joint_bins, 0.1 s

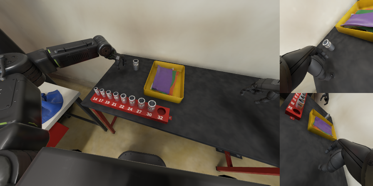R joints 90 98 -79 111 108 -65 -37, 419 -420 178, 10 -10 -99, 70 71 0, 25, tips 12 13 105, 13 66 105, 5 37 62, -8 34 56, -18 33 50. L joints 94 47 -97 89 76 -53 29, 626 204 117, -1 0 -100, -95 31 1, 47, tips 12 -10 104, 20 -69 105, 5 -69 105, -9 -34 55, -18 -33 49. Torso joints 588. Base. Head 8 52. Camera 127 10 501, 61 9 -79, 14 -99 0

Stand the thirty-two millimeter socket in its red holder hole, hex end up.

128 128 128 128 128 128 128 79 128 128 128 128 128 128 128 128 128 128 128 128 128 128 128 126 117 129 114 128 128 128 161 128 129 128 128 127 128 128 128 128 128 128 128 128 128 128 128 128 128 128 128 128
